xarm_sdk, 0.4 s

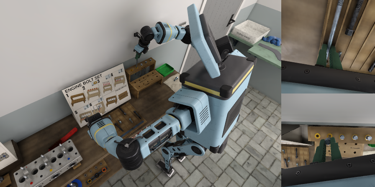R 557 57 288, 27 5 -96, 15 -99 -1, 13. L 365 563 23, 1 0 -100, -10 -99 0, 9. Base. Camera -86 753 1002, 42 -50 -76, -71 -70 7
right.set_servo_cartesian([556.6, 56.5, 288.4, -179.2, -16.0, 8.2])
right.set_gripper_position(100)
left.set_servo_cartesian([365.0, 563.3, 23.2, 179.8, -0.4, -5.9])
left.set_gripper_position(68)
base.move(0.0, 0.0, 0.0)

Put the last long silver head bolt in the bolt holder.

right.set_servo_cartesian([555.6, 56.0, 223.9, -179.2, -15.9, 8.2])
right.set_gripper_position(0)
left.set_servo_cartesian([368.2, 542.9, 64.4, 177.3, 1.5, -1.2])
left.set_gripper_position(0)
base.move(0.0, 0.2, 0.0)
